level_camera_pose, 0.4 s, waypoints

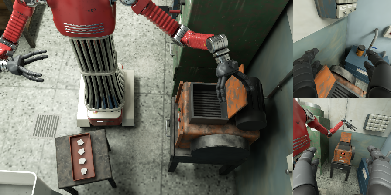R -470 1124 709, 100 7 5, 6 -17 -98, 126, tips 18 -74 147, 18 74 147, -18 74 147, -18 -74 147. L 406 1093 553, 37 42 -83, -91 1 -40, 122, tips 18 69 147, 18 -69 147, -18 -69 147, -18 69 147. Camera 2332, 1 90 44, 100 -1 0
R382781427600507505506483402126t500500500i500500500m500500500r500500500 L602773388537542417409501460122t500500500i500500500m500500500r500500500

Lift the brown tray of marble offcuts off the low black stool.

L576787367517514402403521487126t500505500i500496500m500495499r500505499
